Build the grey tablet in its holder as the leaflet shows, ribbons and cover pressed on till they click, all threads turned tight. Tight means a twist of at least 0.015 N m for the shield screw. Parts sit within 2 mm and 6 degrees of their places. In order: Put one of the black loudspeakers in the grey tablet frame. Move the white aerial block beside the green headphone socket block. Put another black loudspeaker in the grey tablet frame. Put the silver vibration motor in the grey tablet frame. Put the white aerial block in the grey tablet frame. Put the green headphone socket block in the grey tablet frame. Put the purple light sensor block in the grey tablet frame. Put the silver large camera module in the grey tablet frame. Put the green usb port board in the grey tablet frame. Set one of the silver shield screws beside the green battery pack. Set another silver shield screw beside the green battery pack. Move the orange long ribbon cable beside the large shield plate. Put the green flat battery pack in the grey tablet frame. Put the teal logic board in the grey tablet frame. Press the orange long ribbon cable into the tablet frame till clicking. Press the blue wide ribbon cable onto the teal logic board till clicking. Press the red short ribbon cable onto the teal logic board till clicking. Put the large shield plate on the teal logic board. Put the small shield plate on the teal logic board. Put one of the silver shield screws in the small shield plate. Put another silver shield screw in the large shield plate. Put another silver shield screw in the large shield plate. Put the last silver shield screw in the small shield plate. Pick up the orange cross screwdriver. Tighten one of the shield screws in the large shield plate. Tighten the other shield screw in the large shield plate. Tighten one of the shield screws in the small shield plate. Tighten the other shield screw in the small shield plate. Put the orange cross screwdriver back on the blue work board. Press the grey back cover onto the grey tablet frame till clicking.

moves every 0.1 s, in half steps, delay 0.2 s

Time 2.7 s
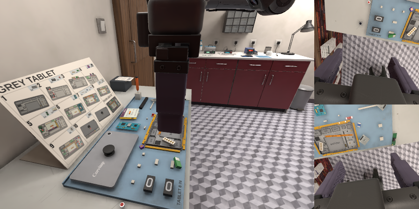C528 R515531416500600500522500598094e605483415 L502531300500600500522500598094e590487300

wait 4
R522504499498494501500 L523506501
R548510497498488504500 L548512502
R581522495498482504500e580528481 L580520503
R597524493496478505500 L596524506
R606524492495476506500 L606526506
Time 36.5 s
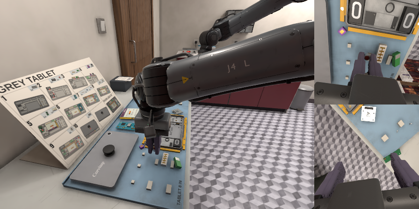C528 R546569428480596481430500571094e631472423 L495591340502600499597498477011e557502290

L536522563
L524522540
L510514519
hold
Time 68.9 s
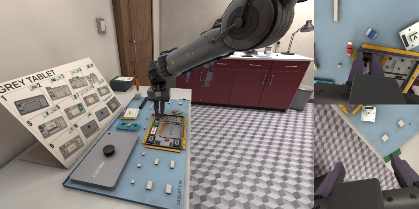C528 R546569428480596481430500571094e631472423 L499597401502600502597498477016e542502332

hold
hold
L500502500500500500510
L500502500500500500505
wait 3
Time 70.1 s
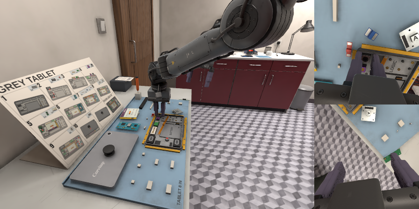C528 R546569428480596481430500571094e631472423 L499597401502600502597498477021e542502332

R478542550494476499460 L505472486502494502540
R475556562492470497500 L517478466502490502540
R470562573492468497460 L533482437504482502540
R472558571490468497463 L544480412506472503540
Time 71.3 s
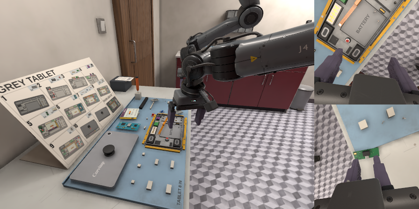C528 R537589451493594466409508540029e606492454 L521580356492599515597504525093e583497290

L551472395510468501500e595422480
L551472401510470501500
L541478420510476501500
L527484441506484499500
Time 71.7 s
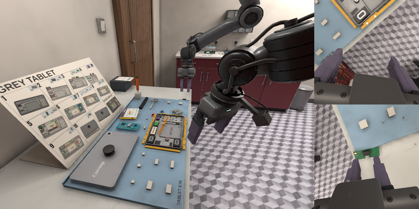C528 R537589451493594466409508540029e606492454 L532574334487597520588502548093e606481284

L513492471504492500500
L503498492
hold
hold
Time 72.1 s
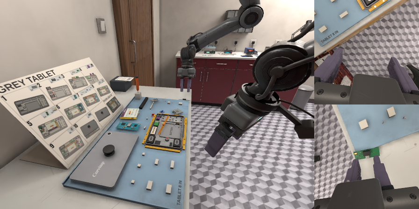C528 R537589451493594466409508540029e606492454 L537571323484596523582500557093e614470279

R500514496498500500500
R499530492496500502500
R497540488496500502500
R497540486496500502500
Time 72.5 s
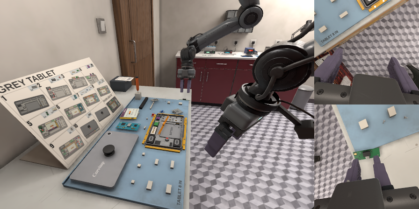C528 R537591450493593465409508540029e606492454 L537571323484596523582500557093e614470279

R497530488
R499518492
R500508498
hold
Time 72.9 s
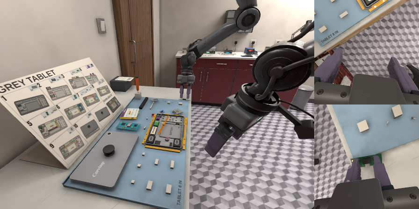C528 R537598448492592463409508540029e603494453 L537571323484596523582500557093e614470279

R500500500
R500500500500500500497
hold
R500500500
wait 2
R500500500500500500497
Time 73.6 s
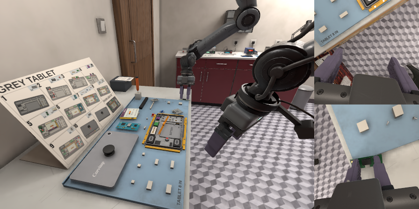C528 R537599448492592463409508540029e603494453 L537571323484596523582500557093e614470279

hold
R500500500500500500497
hold
R500500500500500500497
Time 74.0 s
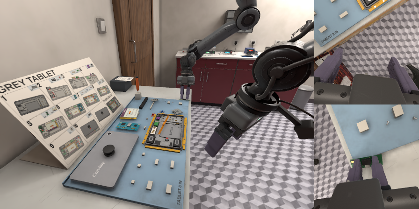C528 R537599448492592463409508540023e603494453 L537571323484596523582500557093e614470279

hold
R500500500500500500497
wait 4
Re501496512
R498500500e501488538
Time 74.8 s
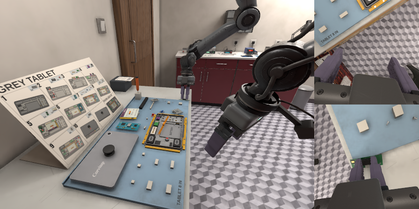C528 R537599448492592463409508540018e603494453 L537571323484596523582500557093e614470279

Re501482560
Re498478566
Re492476565
Re488476563
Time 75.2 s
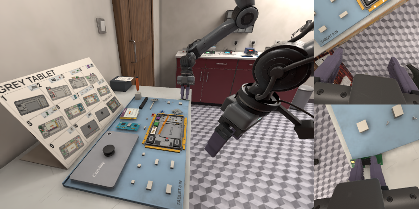C528 R536599448492593463409508540018e603492460 L537571323484596523582500557093e614470279

Re483476562
Re479476560
Re475474558
R500500498e471476555
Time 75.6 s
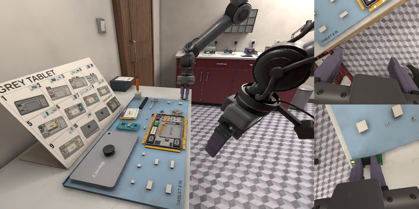C528 R536599448492593463409508540018e600487474 L537571323484596523582500557093e614470279

Re468476551
Re466476547
Re464478543
Re463478539
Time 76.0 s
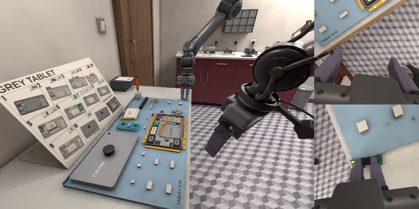C528 R536599448492593463409508540018e594482486 L537571323484596523582500557093e614470279

Re461480536
Re461480532
Re460482528
Re460482524
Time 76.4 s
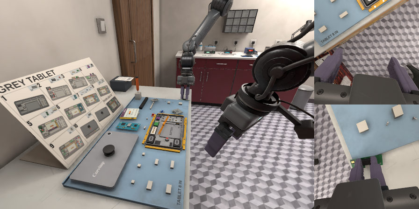C528 R536599448492593463409508540018e585477495 L537571323484596523582500557093e614470279

Re460484522
Re462486519
Re461486518
Re461486514
